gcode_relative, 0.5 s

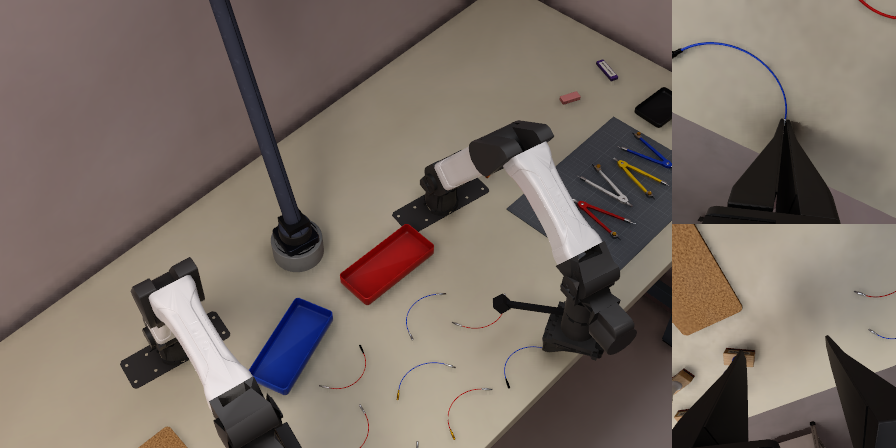R 396 -295 122, -3 4 -100, 5 100 4, 75. L 442 251 12, 0 0 -100, -55 83 0, 2. Camera 1022 -437 1469, -55 28 -78, 53 84 -7

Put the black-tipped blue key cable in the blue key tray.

T2 G91 G1 X0.4 Y-0.1 Z11.1 A0.0 B0.5 C0.3 S0.0
